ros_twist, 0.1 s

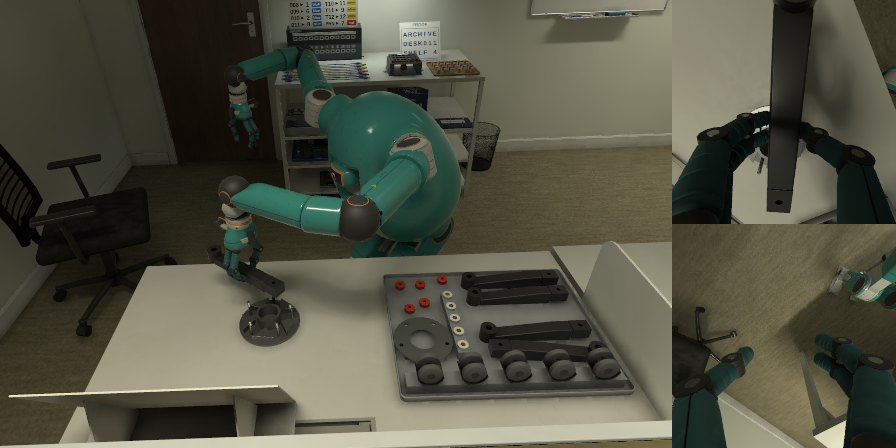R 284 -472 193, 1 0 -100, -35 94 0, 67, tips 0 -43 145, 12 41 147, -12 42 147. L 543 143 124, 3 -3 -100, -93 -38 -1, 26, tips 0 22 145, 12 -20 146, -12 -21 146. Base. Camera 798 1037 872, -42 -71 -56, -85 53 -3

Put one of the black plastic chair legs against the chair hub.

right_twist: {linear: {x: 0.000, y: 0.000, z: 0.000}, angular: {x: 0.00, y: 0.00, z: 0.00}}
right_gripper: {position: 0.067}
right_thumb: {thumb_x: 0.000, thumb_y: 0.000, thumb_z: 0.000}
right_index: {index_x: 0.000, index_y: 0.000, index_z: 0.000}
right_middle: {middle_x: 0.000, middle_y: 0.000, middle_z: 0.000}
left_twist: {linear: {x: 0.105, y: -0.063, z: -0.020}, angular: {x: 0.00, y: 0.00, z: 0.26}}
left_gripper: {position: 0.011}
left_thumb: {thumb_x: 0.000, thumb_y: 0.000, thumb_z: 0.000}
left_index: {index_x: 0.000, index_y: 0.000, index_z: 0.000}
left_middle: {middle_x: 0.000, middle_y: 0.000, middle_z: 0.000}
cmd_vel: {linear: {x: 0.000, y: 0.000}, angular: {z: 0.00}}
